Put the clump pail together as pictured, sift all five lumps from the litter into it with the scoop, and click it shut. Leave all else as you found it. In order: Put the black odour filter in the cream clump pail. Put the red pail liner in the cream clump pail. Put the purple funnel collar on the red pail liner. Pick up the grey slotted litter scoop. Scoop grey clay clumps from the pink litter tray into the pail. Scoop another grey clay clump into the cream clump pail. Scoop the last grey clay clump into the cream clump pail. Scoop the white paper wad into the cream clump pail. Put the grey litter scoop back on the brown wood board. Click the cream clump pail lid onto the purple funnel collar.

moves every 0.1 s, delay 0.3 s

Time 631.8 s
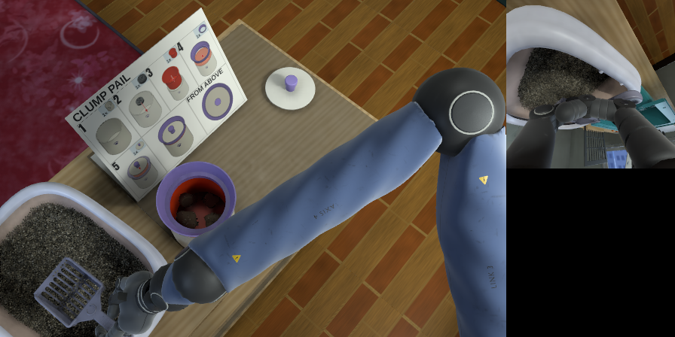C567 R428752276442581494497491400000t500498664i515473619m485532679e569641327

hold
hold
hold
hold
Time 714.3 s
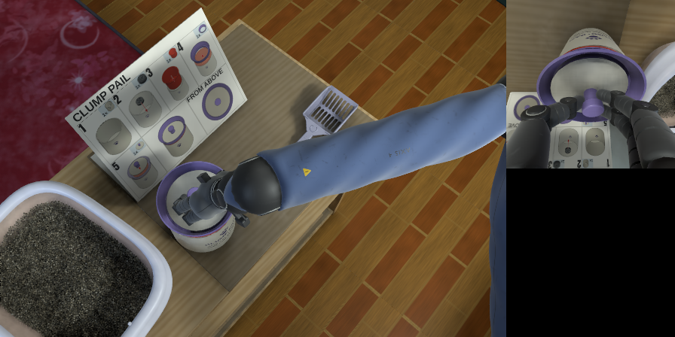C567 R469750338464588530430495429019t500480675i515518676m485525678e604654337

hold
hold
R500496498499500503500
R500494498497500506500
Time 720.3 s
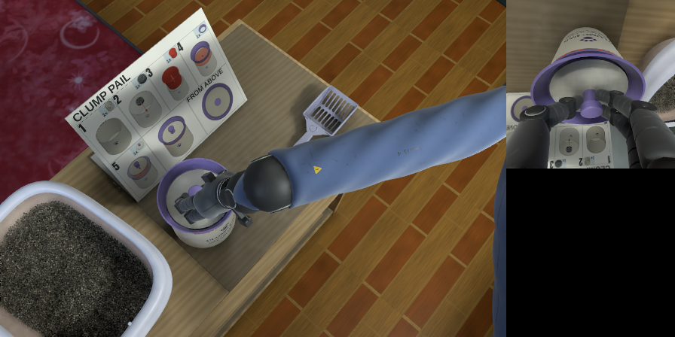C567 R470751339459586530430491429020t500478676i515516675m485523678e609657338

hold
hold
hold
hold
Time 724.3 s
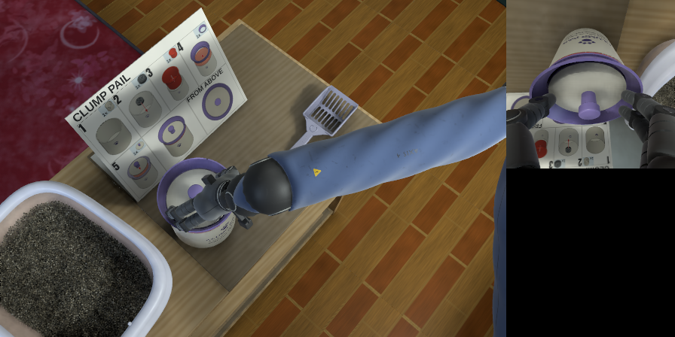C567 R470752339459586530430491429110t500430676i515563678m485562678e609658338

R509465491t500504500e512487493
R511463490e514486492
R514459488e518484490
R517456486t500501500e520484489
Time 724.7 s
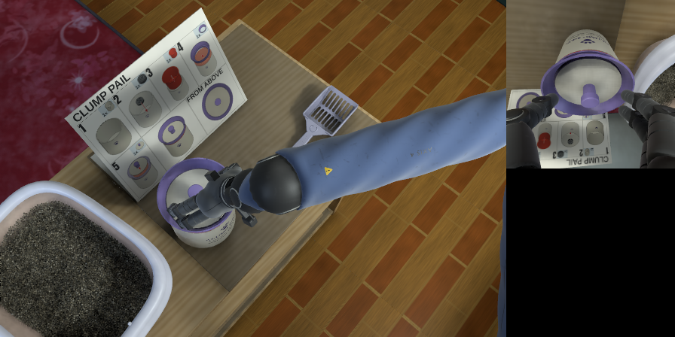C567 R472743337458586530430491429107t500433677i515563679m485562678e612653336

R519454485e520484489
R520454485e520484488
R517458486e518486489
R510474491
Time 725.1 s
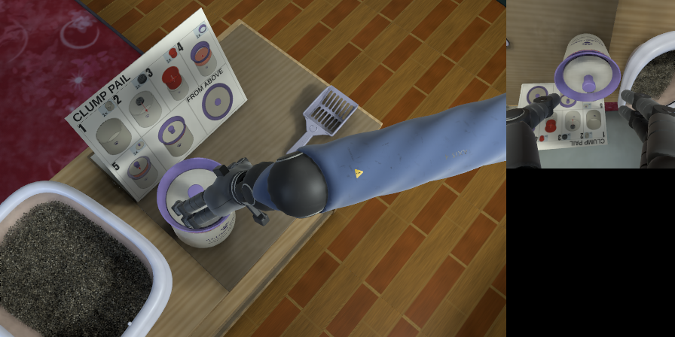C567 R479725332458586530430490429104t500436677i515563679m485562678e621644330

R503490496
hold
hold
hold
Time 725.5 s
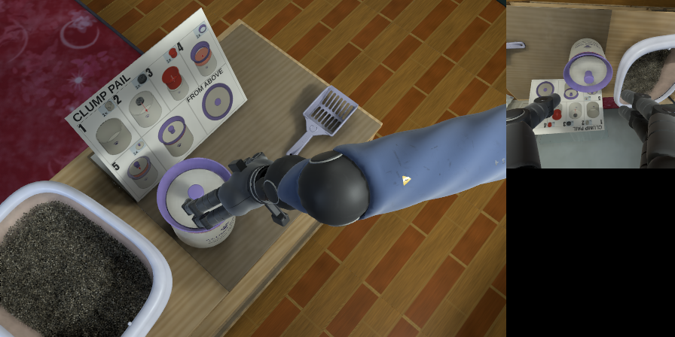C567 R484711328458586530430490429104t500436677i515563679m485562678e625640327

hold
hold
hold
hold
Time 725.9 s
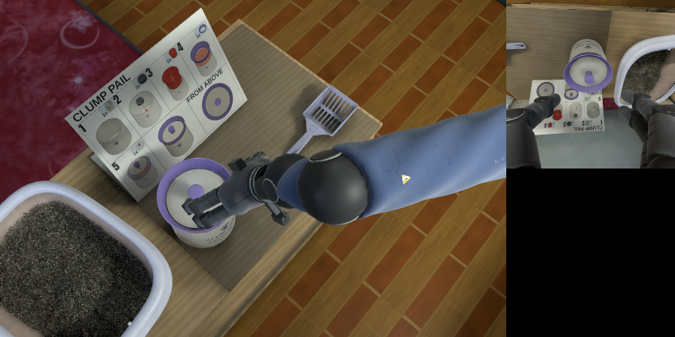C567 R484711328459586530430491429104t500436677i515562679m485562678e625640327

hold
hold
hold
hold
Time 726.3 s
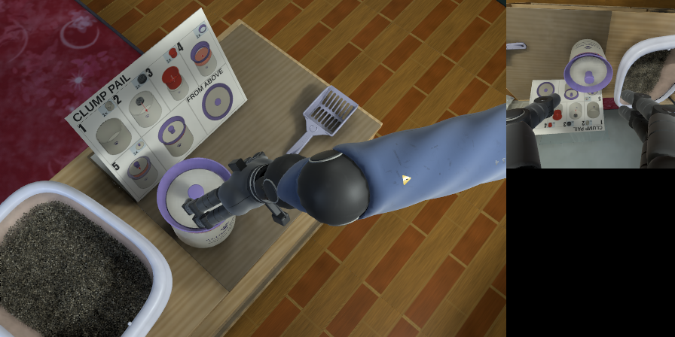C567 R484711328459586530430491429104t500436677i515562679m485562678e625640327

hold
hold
hold
hold
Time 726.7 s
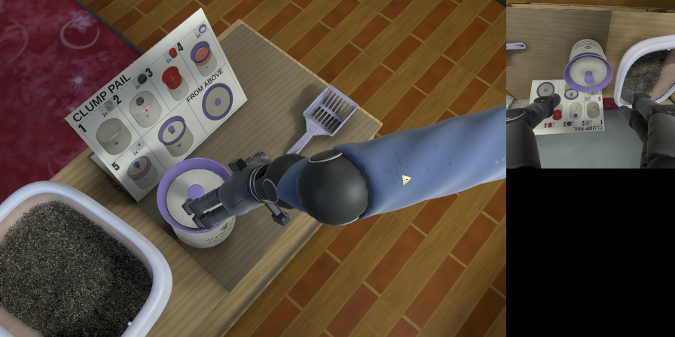C567 R484711328459586530430491429104t500436677i515563679m485562678e625640327

hold
hold
hold
hold
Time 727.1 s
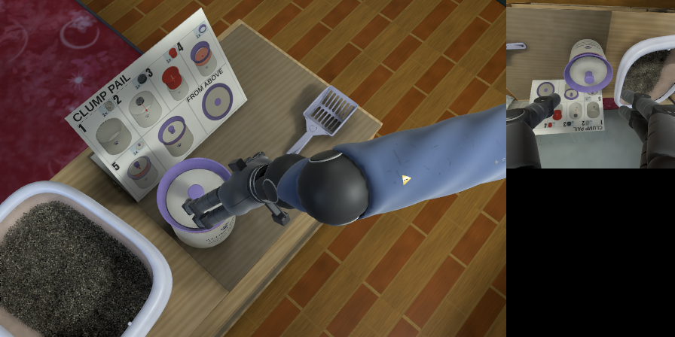C567 R484711328459586530430491429104t500436677i515562679m485562678e625640327

done
